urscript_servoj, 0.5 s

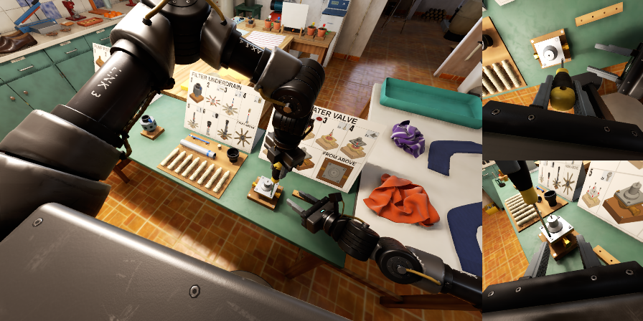R joints 43 45 -92 123 10 -31 -131, 449 -65 132, 55 72 -43, 79 -61 0, 46. L joints 109 1 -113 102 -64 14 -29, 469 19 237, 0 -1 -100, -63 -78 0, 33. Torso joints 816. Base. Camera 121 24 704, 58 20 -79, 32 -95 0
servoj([0.7514, 0.7932, -1.6116, 2.1478, 0.1821, -0.5426, -2.2850]) # right
rq_move(147) # right
servoj([1.8999, 0.0193, -1.9765, 1.7755, -1.1107, 0.2427, -0.5024]) # left
rq_move(179) # left
set_torso([0.816])
set_base([0.000, 0.000, 0.0000])

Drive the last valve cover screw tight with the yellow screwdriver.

servoj([0.7497, 0.7932, -1.6119, 2.1463, 0.1839, -0.5407, -2.2870]) # right
servoj([1.8395, 0.0402, -1.8911, 1.7537, -1.2181, 0.2142, 0.6579]) # left
rq_move(254) # left
set_base([0.000, 0.000, -0.0002])
